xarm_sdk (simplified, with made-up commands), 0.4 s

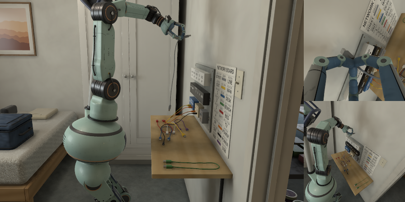R 439 40 1403, 67 -48 -56, -48 29 -83, 0, tips 0 -9 131, 7 2 133, -8 2 133. Base. Camera -144 -1226 1344, 29 93 -23, 96 -30 1
arm.set_servo_cartesian([439.1, 40.2, 1403.4, -124.0, -1.8, -124.4])
arm.set_gripper_position(2)
arm.move_thumb(0.0, -8.8, 130.8)
arm.move_index(7.4, 1.6, 133.5)
arm.move_middle(-8.0, 1.5, 133.3)
base.move(0.0, 0.0, 0.0)

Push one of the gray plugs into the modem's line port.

arm.set_servo_cartesian([454.3, 158.6, 1404.7, -124.1, -0.9, -112.6])
arm.set_gripper_position(19)
arm.move_thumb(0.0, 1.2, 123.5)
arm.move_index(-12.5, -7.4, 116.1)
arm.move_middle(11.6, -6.5, 116.0)
